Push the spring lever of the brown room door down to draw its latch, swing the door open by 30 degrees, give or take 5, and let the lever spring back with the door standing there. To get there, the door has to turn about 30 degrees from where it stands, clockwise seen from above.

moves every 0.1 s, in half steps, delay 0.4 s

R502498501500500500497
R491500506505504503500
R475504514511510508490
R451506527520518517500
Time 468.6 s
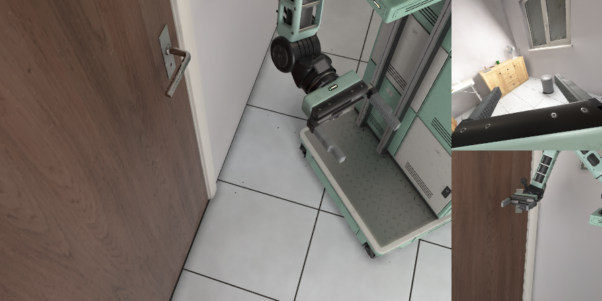C561 R557690356551507415414503449110e538610443

R429508541528524522493
R411508552535530527500
R407508559536532525494
R406506560536532525500
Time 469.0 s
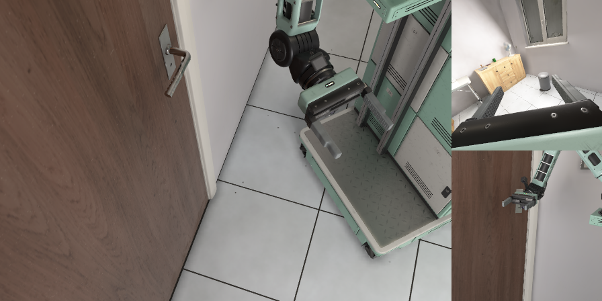C561 R554691358547513413412503453100e540608445

R403506564537532527493
R402504565536534528500
R404502567535534527494
R406504566536534525500
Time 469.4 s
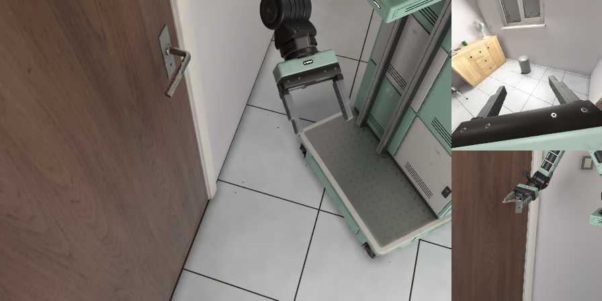C561 R536692368525540412404495471087e550598453

R406504566536534525493
R410504564536534525500
R414506562535534527494
R417506559535534527500
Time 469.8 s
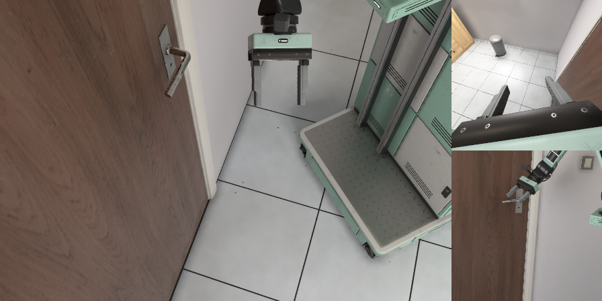C561 R516694381496562422402482491074e560591459

R420508554535534527494
R435510542531530522500e508506461
R459510530523524516500e520508441
R472506519518518513500e529510428
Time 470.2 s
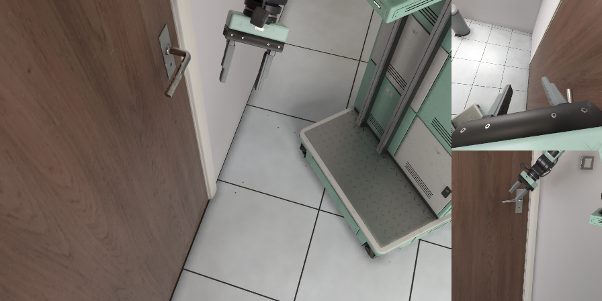C561 R498695394467575443407465507061e565589461

R476506517516516512500e529512428
R474506516516514512493
R473508518518518516500
R467508518522522518500
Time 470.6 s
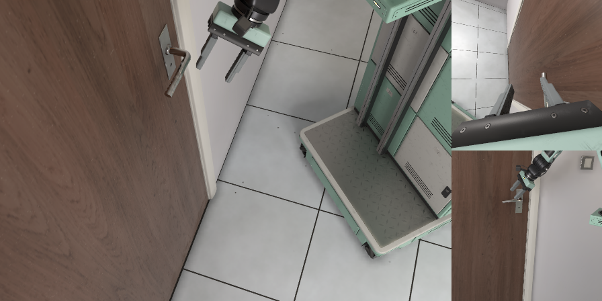C561 R486697402449578464414451516055e567590455

R468508514523524519500
R472508515520522517500
R484506508514516512500
R495504504507508507497
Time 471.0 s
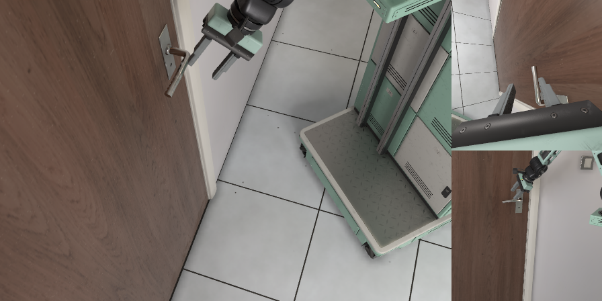C561 R480699406438576481422441520048e573594439

hold
hold
R502498501
hold
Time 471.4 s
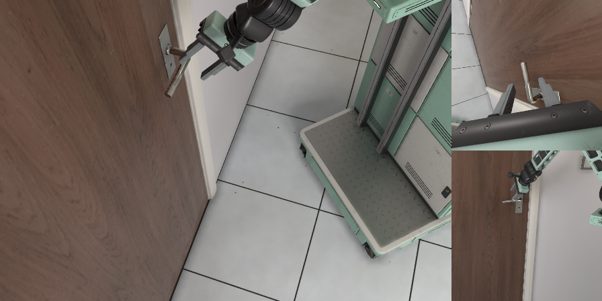C561 R475700408430571499430432522048e580603421

hold
hold
hold
hold
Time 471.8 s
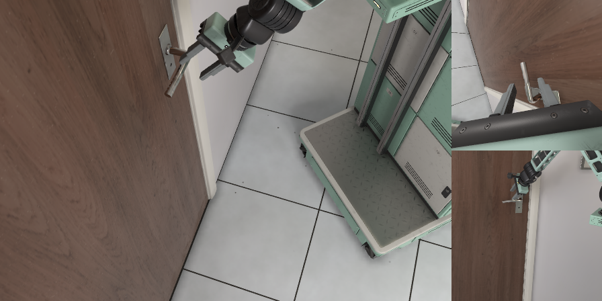C561 R475701408429570499431431521045e581604419

R502496501
hold
hold
R503498500
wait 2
R490512503
R479526505500500500497
R465542507
R459548510500502500500
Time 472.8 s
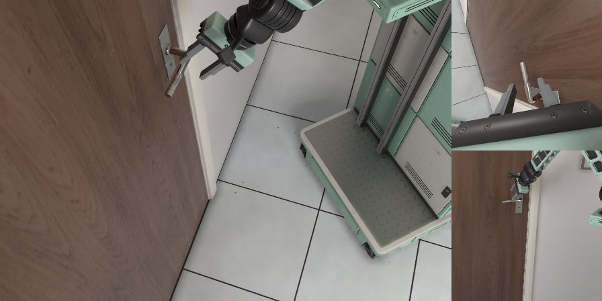C561 R475700408429570499431431522045e581604419

R456552510
R458548507
R469534505
R480520503
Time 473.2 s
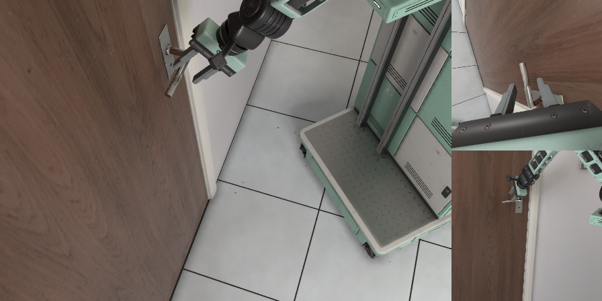C561 R470707409429571499431431521042e578609414

R492508501500500500497
hold
hold
R503498500500500500461
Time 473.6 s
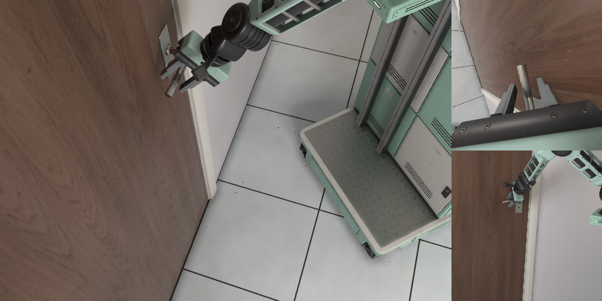C561 R462715411429571500431431522042e570619407

hold
hold
hold
hold
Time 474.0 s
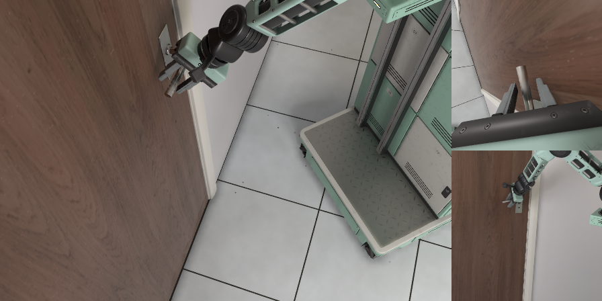C561 R461716411429571500431431522025e568620407

hold
R502502501508500499500
R503508502515500496500
R504516505526498494500
R504520508532498493500
R503522510536498491500
R504522512536498491500
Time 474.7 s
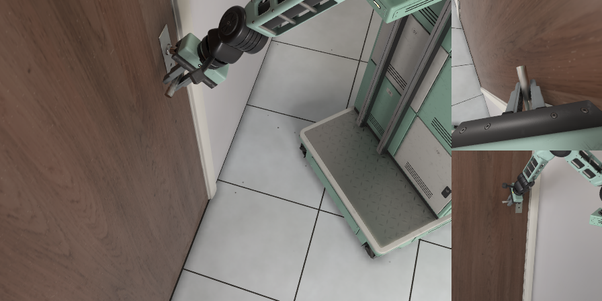C561 R461717411430571503430431520016e568620407

R505522513537496489500
R507522515537496489500
R506522516535496488500
R507520517535496488500e480528486
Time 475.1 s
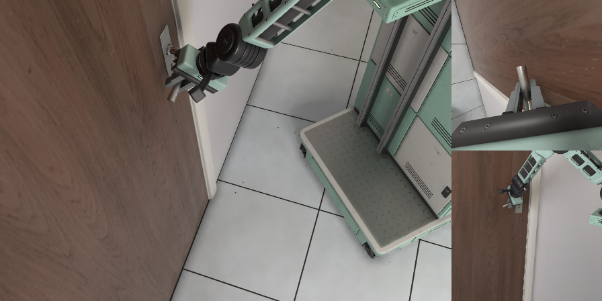C561 R462721412434573518427432504016e561617413

R507518517531496490500
R512514514526496491500
R525510503516498494500
R539504491507504497500
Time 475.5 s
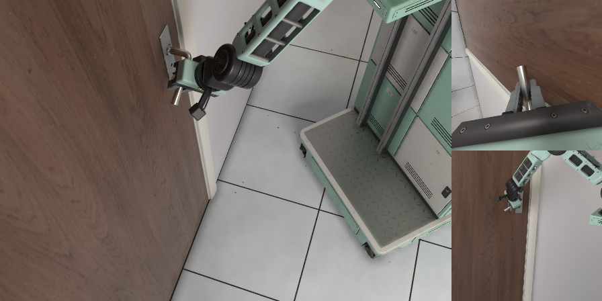C561 R462725415439571535422439487016e554620414

R559502478501508498500
R575500467497510500500
R590500456497514500500
R601500447497516500500e551496477
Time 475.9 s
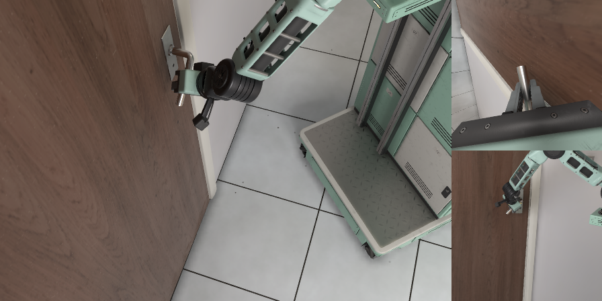C561 R464727416441567545420445478016e553625411

R606500440497518500500e552500475
R604500436497516500500e549504476
R601502434497516500500e542508479
R597502432498516499500e539514476
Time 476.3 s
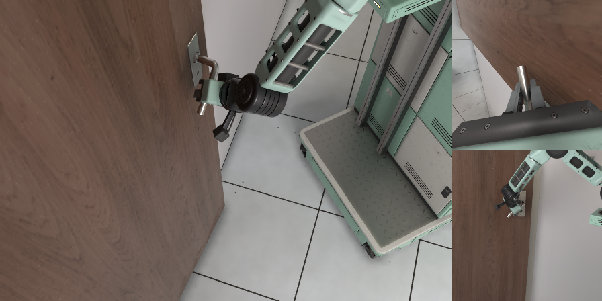C561 R480727409446567550418444486016e559623408

R597502426497516500500e527516480
R593500424497516500500e516518482
R591502420497516500500e506524482
R587502419497516500500e502532480
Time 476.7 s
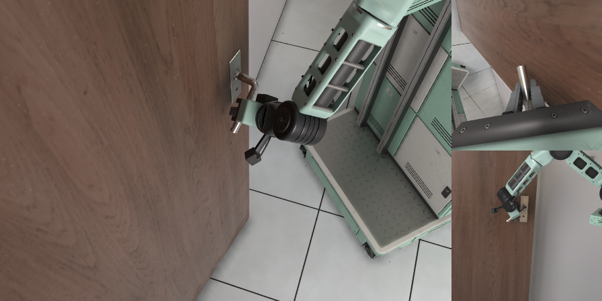C561 R500727396452568555418443498016e569624404

R577502422496514502500e494534481
R567502430496514502500e487536484
R551500445497510500500e486532485
R536500459496508502500e496524488
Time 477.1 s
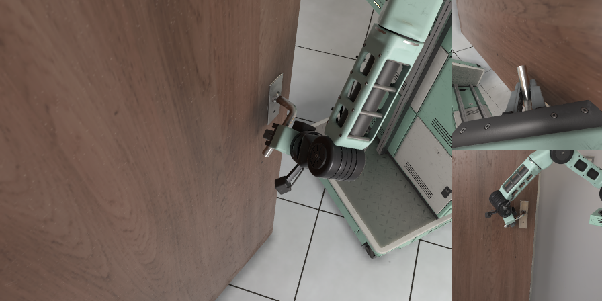C561 R516727382458568560418443508016e573628400

R517496476491504509500
R506490482484502516500
R495486489479502522500
R493482490474502526500
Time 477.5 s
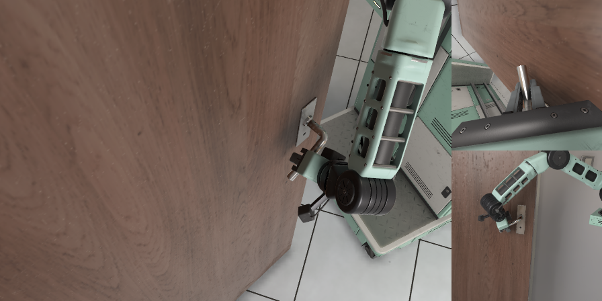C561 R530727367464569563421442518016e571635396

R491478491473502528500
R491476491472502529500
R493476493472502529500
R495476494473500528500
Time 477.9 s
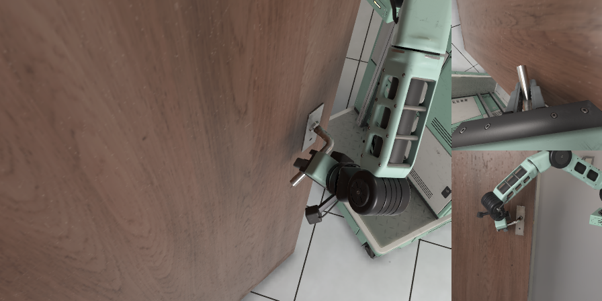C561 R530724363456570556429435526016e574633396

R496478495477500523500
R498482496481500521500
R498486499485500514500
R500490500491500509526
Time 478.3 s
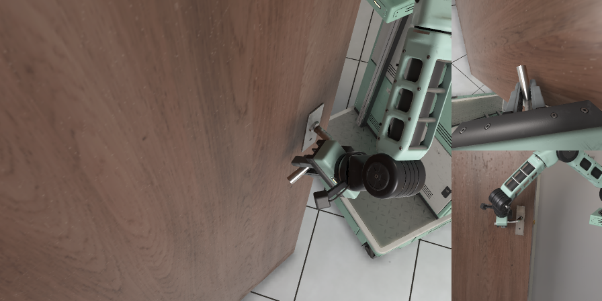C561 R528720361443570543443428540016e580626399

hold
hold
hold
hold
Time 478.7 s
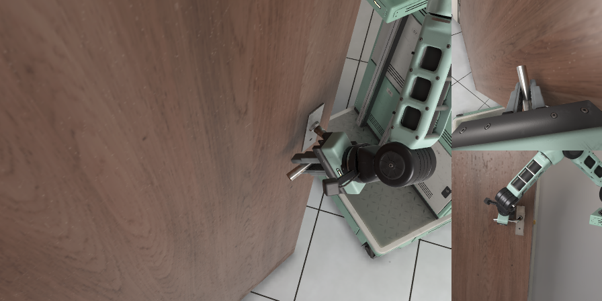C561 R527717360434567534451427548016e585621401

hold
hold
hold
R512488494500500500505
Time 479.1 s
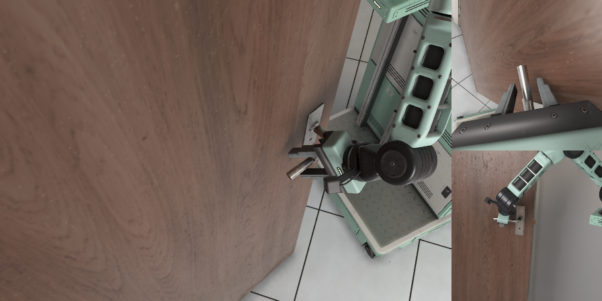C561 R527716360433566534452427549042e586621402

R528474485500500500518
R549456473
R563446464499502502532
R572440458e538494502
R573442456500500500507e537500499
R558452463
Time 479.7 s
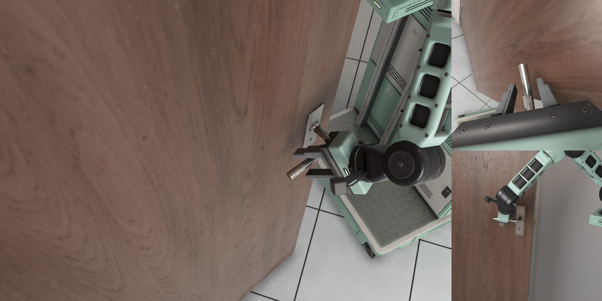C561 R531713358434567534452427549042e587620402

R539468476
R520484489
hold
R502498501
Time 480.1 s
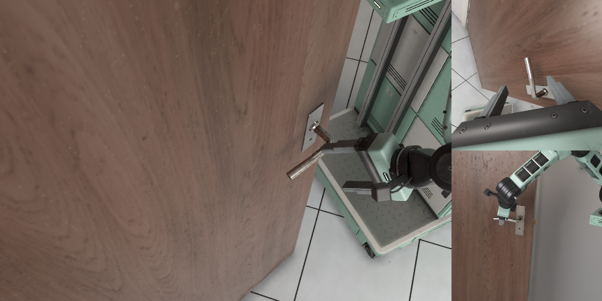C561 R545702350433567534452427550080e593619403

hold
hold
hold
hold
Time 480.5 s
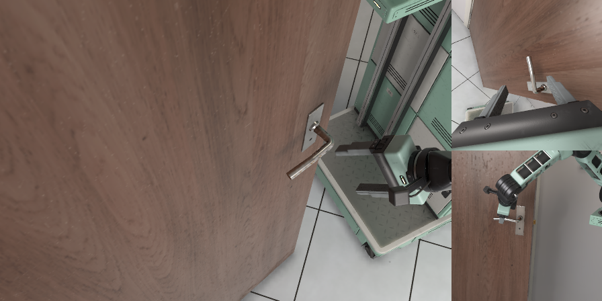C561 R548699348433567534452427549080e595619403

hold
hold
hold
hold
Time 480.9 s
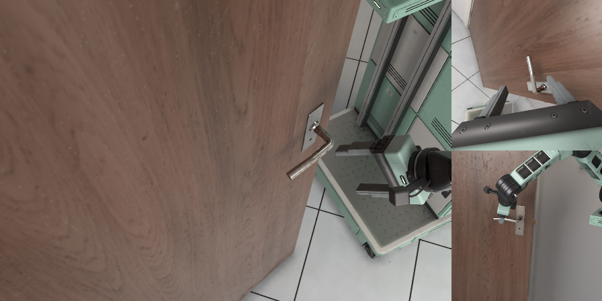C561 R548699348433567534452427549080e595619403

hold
hold
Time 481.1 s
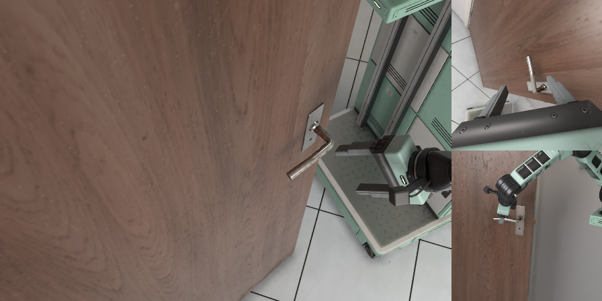C561 R548699348433567534452427549080e595619403

hold
hold
hold
hold
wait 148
done
